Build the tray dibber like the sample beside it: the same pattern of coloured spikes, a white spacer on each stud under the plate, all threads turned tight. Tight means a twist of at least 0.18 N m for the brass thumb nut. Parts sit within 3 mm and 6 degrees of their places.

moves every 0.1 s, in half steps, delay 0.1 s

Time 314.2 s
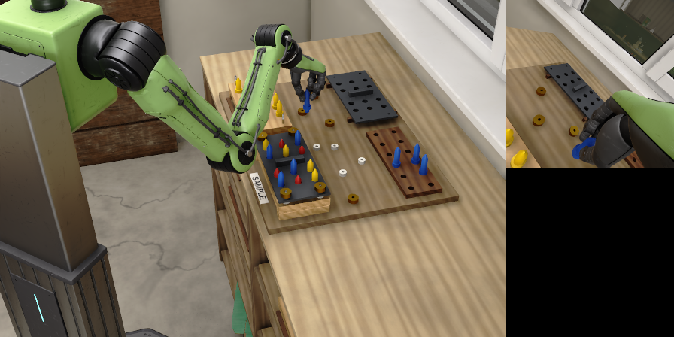C538 R521731627501600500582499558007t514535625i524557626m506558625r490541561e477727559

R409482516499466502500
R412482514499464502500
R417486515500464500500t502505499r500500499
R423494513500466500500
R438522509501474502500
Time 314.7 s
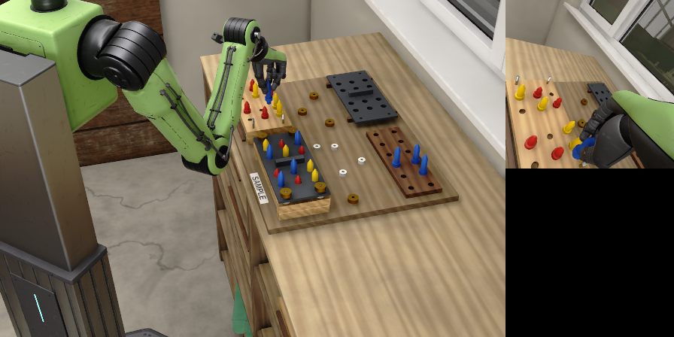C538 R498727631501600500559499581007t515535625i524557626m506558625r490541561e462731565

R456552507501482502500
R476562503
R492550500
R498528501500500500500
R501510502
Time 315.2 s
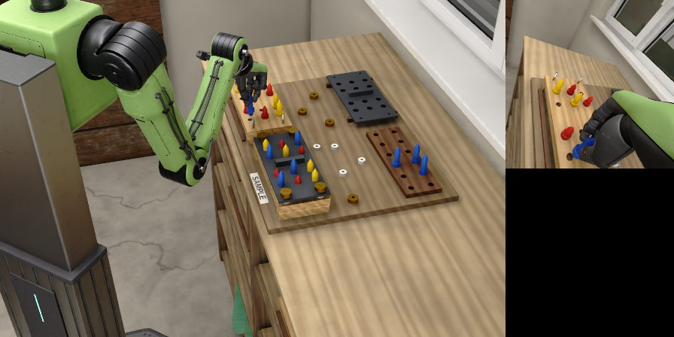C538 R490738632500600500550500587007t515535625i524557626m506558625r490541560e453735559

hold
hold
R498508501500498500500
R496516501
R496520499
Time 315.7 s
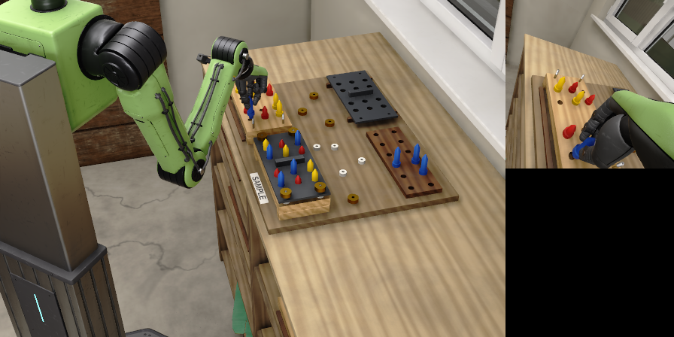C538 R490740632500600500549500587007t515535625i524557626m506558625r490541560e452735558

R498520499
R500516500
hold
hold
hold
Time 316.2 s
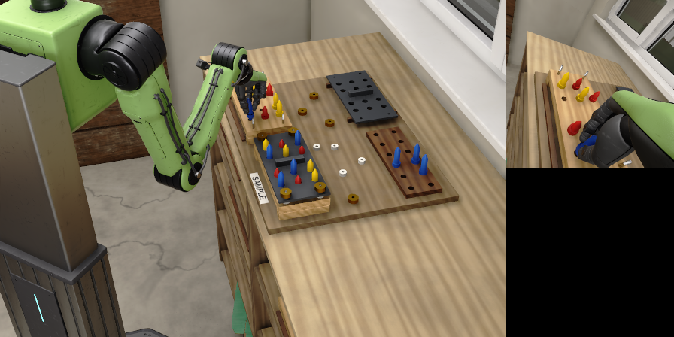C538 R490743632500600500549500587006t516535625i524555625m506558625r490541560e451735557

R500488500
R500476500
R500480500t499505498i500499499
hold
hold
